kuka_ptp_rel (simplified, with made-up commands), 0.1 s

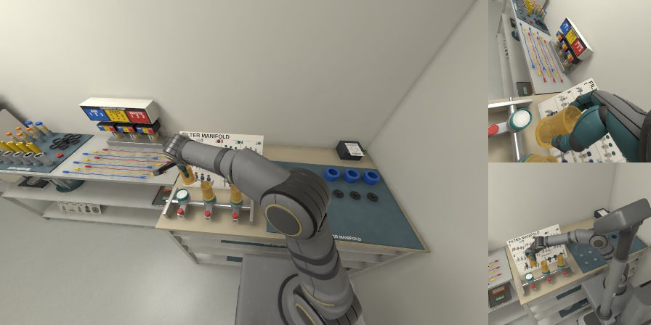R joints -41 26 19 82 -33 44 42, 396 436 1079, -1 -1 -100, 85 53 -1, 40, tips 13 12 105, 18 65 105, 4 65 105. Torso joints 578. Base. Camera 19 169 1550, 68 8 -73, 11 -99 0

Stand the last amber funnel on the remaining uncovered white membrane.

PTP_REL {A1 -1.52, A2 3.02, A3 -0.67, A4 -1.53, A5 -1.33, A6 -1.51, A7 1.04}
GRIP(25.7)
